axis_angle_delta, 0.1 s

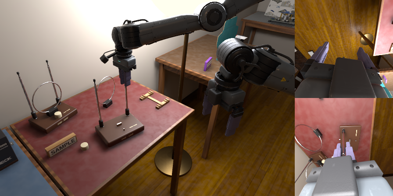R 607 -460 225, 0 -1 -100, -36 93 -1, 16. L 462 -37 280, 0 0 -100, 0 -100 0, 94. Base. Camera 861 321 698, -35 -75 -56, -91 42 0

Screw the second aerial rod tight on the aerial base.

right position: 0.0 0.0 0.0; rotation: 0.01 0.02 1.00 26.0
left position: 0.0 0.0 0.0
base: 0.0 0.0 0.0
